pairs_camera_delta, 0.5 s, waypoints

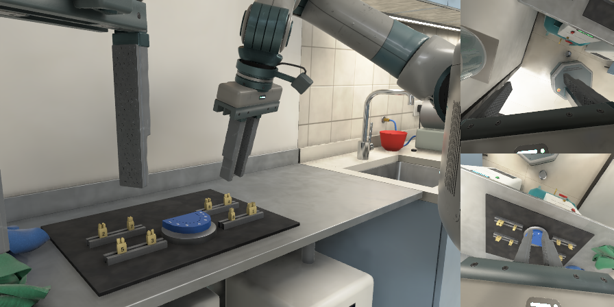R 5 32 717, -20 90 40, -63 19 -75, 23. L -110 30 275, 0 98 20, 36 -18 92, 128. Base. Camera 336, 0 -98 -19

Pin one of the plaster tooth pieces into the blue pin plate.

R: position x=-67 y=+61 z=+73 rotation rx=+7.5 ry=+10.0 rz=+13.0 | L: position x=+0 y=+0 z=+0 | base forward=+0 left=+0 turn_left=+0.0
